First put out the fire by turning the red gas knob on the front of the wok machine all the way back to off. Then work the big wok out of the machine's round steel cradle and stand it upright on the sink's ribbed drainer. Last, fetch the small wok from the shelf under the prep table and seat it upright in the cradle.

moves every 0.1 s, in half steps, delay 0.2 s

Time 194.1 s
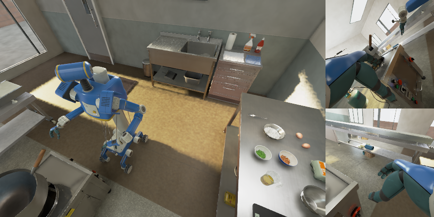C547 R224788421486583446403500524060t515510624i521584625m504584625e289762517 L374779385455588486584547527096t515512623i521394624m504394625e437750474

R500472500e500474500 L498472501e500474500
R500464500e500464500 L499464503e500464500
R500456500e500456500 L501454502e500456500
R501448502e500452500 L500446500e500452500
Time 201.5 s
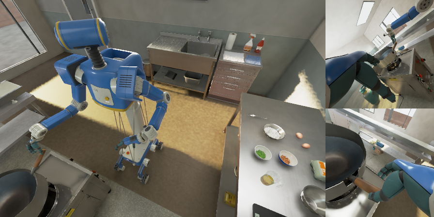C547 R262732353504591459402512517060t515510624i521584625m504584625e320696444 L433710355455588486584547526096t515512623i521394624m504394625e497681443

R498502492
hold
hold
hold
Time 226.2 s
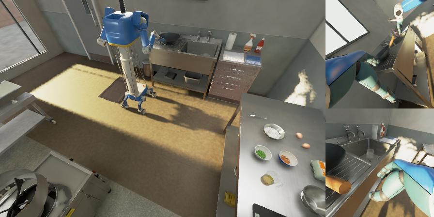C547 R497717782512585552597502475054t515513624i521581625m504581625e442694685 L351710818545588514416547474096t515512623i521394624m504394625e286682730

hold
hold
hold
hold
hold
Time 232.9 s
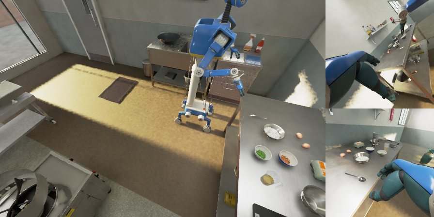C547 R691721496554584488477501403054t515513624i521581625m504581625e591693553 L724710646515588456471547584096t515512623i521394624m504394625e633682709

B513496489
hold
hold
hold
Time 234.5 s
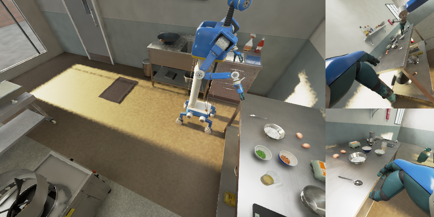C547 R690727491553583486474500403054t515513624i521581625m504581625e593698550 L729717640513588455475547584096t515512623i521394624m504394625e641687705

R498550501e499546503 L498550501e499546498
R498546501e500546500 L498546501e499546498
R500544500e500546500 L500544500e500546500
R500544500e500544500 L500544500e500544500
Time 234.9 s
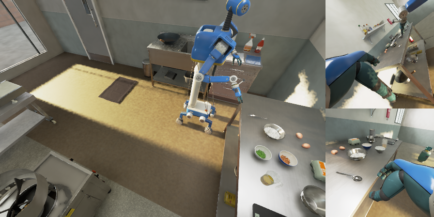C547 R690738491553583486474500403054t515513624i521581625m504581625e593710551 L728728640513588455475547584096t515512623i521394624m504394625e641699704

R500542500e500544500 L500540500e501544502
R500542500e500544500 L500542500e500544500
R500540500e500544500 L500542500e500544500
R500540500e500544500 L498540501e500542500
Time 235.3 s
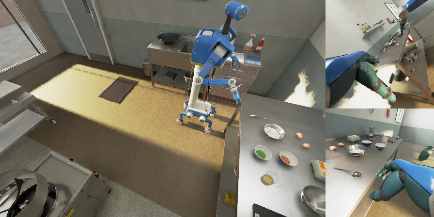C547 R690747491553583486474500403054t515513624i521581625m504581625e593718551 L729737640513588455475547584096t515512623i521394624m504394625e641707704

R497540499e500544500 L498538501e500544500
R497542499e500544500 L500542500e500544500
R500542500e500544500 L499542498e500544500
R500542500e500544500 L499542498e500544500
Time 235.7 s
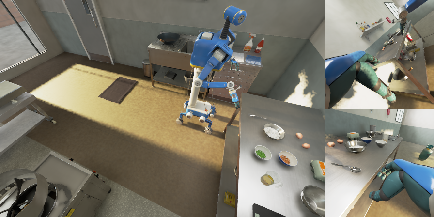C547 R690756491553583486474500403054t515513624i521581625m504581625e593727551 L729746640513588455475547584096t515512623i521394624m504394625e641716704

R500544500e500544500 L500544500e500544500
R500542500e500544500 L500542500e500544500
R500540500e500544500 L500540500e501544502
R500540500e500544500 L498540501e500544500
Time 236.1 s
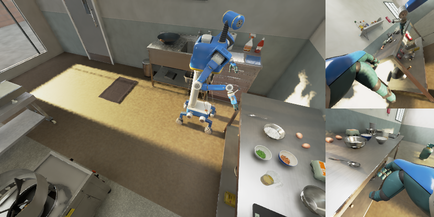C547 R690765491553583486474500403054t515513624i521581625m504581625e593736551 L729755640513588455475547584096t515512623i521394624m504394625e641725704

R498542501e500544500 L498542501e500544500
R498542501e500544500 L500542500e500544500
R500542500e500544500 L500542500e501544502
R500542500e500544500 L500542500e500544500
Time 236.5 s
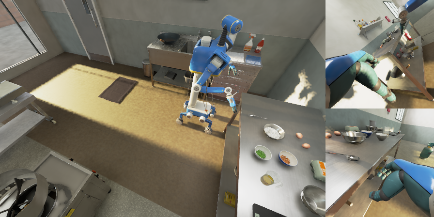C547 R690774491553583486474500403054t515513624i521581625m504581625e593745551 L728764640513588455475547584096t515512623i521394624m504394625e641734704

R500542500e500544500 L500542500e500544500
R500542500e500544500 L500542500e500544500
R500540500e499544498 L500540500e500544500
R500540500e500544500 L498540501e500544500
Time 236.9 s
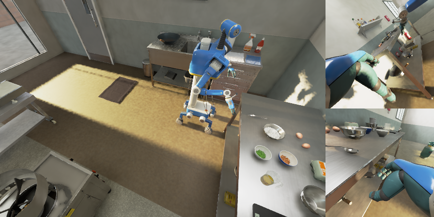C547 R690783491553583486474500403054t515513624i521581625m504581625e593754551 L729773640513588455475547584096t515512623i521394624m504394625e641743704

R500540500e499544498 L498540501e500544500
R500534500e501544497 L500534500e499542503
R500524500e500538496 L500524500e502536503
R499514498e499524498 L500514500e501524502
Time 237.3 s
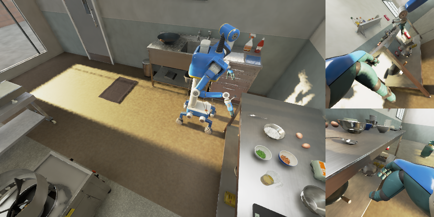C547 R690791491553583486474500403054t515513624i521581625m504581625e593763550 L728781640513588455475547584096t515512623i521394624m504394625e641752705

Le500510500
hold
hold
hold
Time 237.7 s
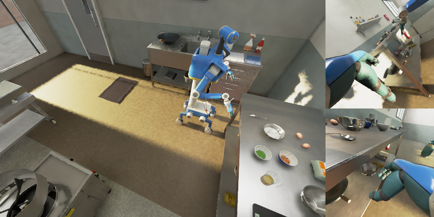C547 R690793491553583486474500403054t515513624i521581625m504581625e593766550 L729783640513588455475547584096t515512623i521394624m504394625e641755705

R498504501 L500504500
R498512501e500512500 L499512498e500512500
R500522500e500524500 L499520498e500522500
R500530500e502534499 L500530500e501532502
R500536500e500540500 L500536500e500538500
R500544500e500544500 L500544500e500544500
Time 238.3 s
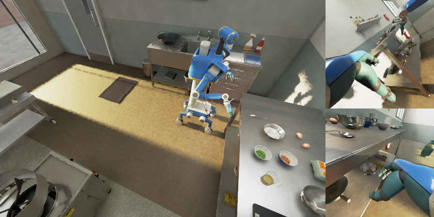C547 R690795491553584486474500403054t515513624i521581625m504581625e593768550 L728785640513588455475547584096t515512623i521394624m504394625e641757705

R500552500e499546503 L498552501e499546498
R500552500e499546503 L498554501e499546498
R500550500e499546503 L500552500e499546498
R498546501e501546502 L500546500e499546498
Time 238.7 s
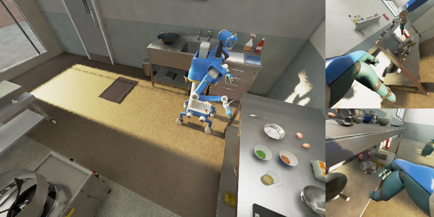C547 R690806491553583486474500403054t515513624i521581625m504581625e593778551 L728796640513588455475547584096t515512623i521394624m504394625e641767705

R498544501e500544500 L500544500e500546500
R500544500e500546500 L500544500e500546500
R500542500e500546500 L500542500e500544500
R500542500e500544500 L500542500e500544500
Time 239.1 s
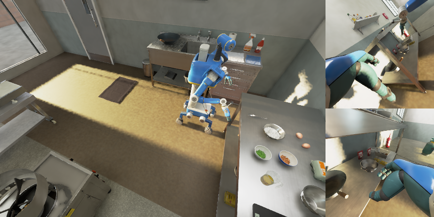C547 R690815491553583486474500403054t515513624i521581625m504581625e593788551 L728805640513588455475547584096t515512623i521394624m504394625e641777704

R500542500e500544500 L500540500e500544500
R500542500e500544500 L498540501e500544500
R500540500e500544500 L498540501e500544500
R500542500e500544500 L500544500e500544500
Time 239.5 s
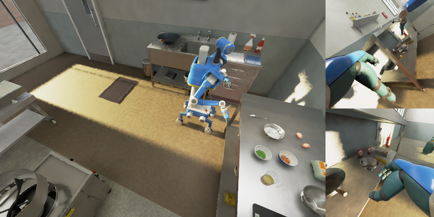C547 R690824491553583486474500403054t515513624i521581625m504581625e593796551 L729814640513588455475547584096t515512623i521394624m504394625e641785704

R500542500e500544500 L500544500e500544500
R500542500e500544500 L500542500e500544500
R500540500e499544498 L500538500e500542500
R498542501e500544500 L500542500e500544500
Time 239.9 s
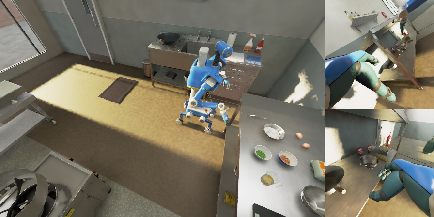C547 R690833491553583486474500403054t515513624i521581625m504581625e593805551 L729823640513588455475547584096t515512623i521394624m504394625e641794704

R498544501e500544500 L500544500e500546500
R500542500e500546500 L500542500e500544500
R500542500e500544500 L500542500e500544500
R500542500e500544500 L500542500e500544500
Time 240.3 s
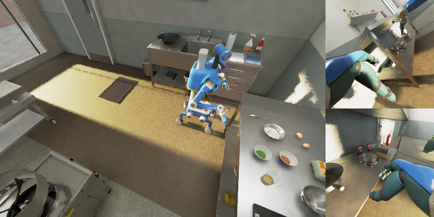C547 R690842491553583486474500403054t515513624i521581625m504581625e593814551 L729832640513588455475547584096t515512623i521394624m504394625e641803704

R500542500e500544500 L500540500e500544500
R500542500e500544500 L499542498e500544500
R500542500e500544500 L500542500e500544500
R500542500e500544500 L498542501e498544501
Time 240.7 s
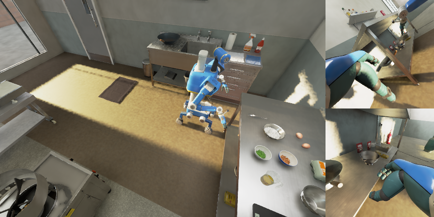C547 R690849491553583486474500403054t515513624i521581625m504581625e593821551 L729840640513588455475547584096t515512623i521394624m504394625e641810704

R500542500e500544500 L498542501e498544501
R499542498e500544500 L500542500e500544500
R499538498e499544498 L500538500e501544502
R500530500e500544496 L500530500e502544503
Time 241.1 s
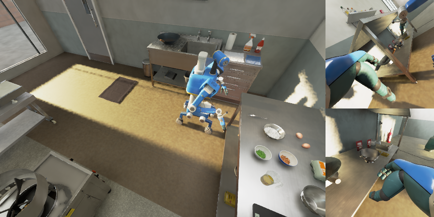C547 R690859491553583486474500403054t515513624i521581625m504581625e593832551 L728849640513588455475547584096t515512623i521394624m504394625e641821704

R500520500e500534496 L500520500e500532504
R500510500e499518498 L500510500e501516502
hold
hold
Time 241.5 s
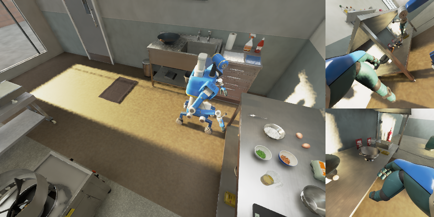C547 R690865491553583486474500403054t515513624i521581625m504581625e593838550 L729855640513588455474547584096t515512623i521394624m504394625e641827705

R523504492502498503500
R550508483506496506500
R577510473508494507500
R591514470509494509500e595522437
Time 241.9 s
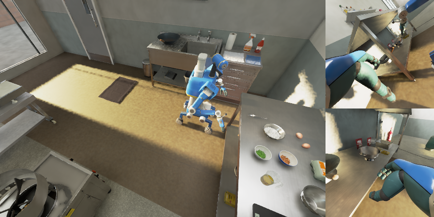C547 R693866490552584487475501403054t515513624i521581625m504581625e598840547 L728855640513588455475547584096t515512623i521394624m504394625e641827705

R600514467510494510500
R602514466510492510500
R600514465510492510500
R593518466508494509500e599494451
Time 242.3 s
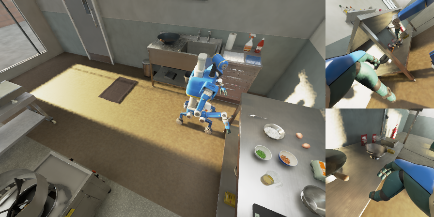C547 R711869484547588495479506402054t515513624i521581625m504581625e619844535 L729855640513588455475547584096t515512623i521394624m504394625e641827705

R590520468507496508500
R584524469505496504500
R577528470504496503500
R569532473
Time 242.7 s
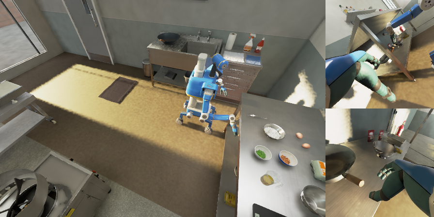C547 R730873478541591502482510402054t515513624i521581625m504581625e638842527 L729855640513588455475547584096t515512623i521394624m504394625e641827705

R568534473
R561534475
R554530477
R541522484
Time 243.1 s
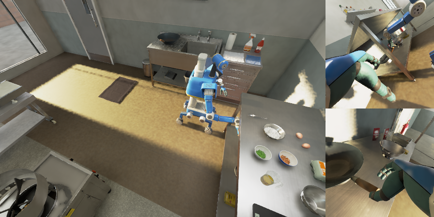C547 R745881472541591504483511402054t515513624i521581625m504581625e652839525 L729856640513588455475547584096t515512623i521394624m504394625e641827705

R523510492
R508502498
hold
hold
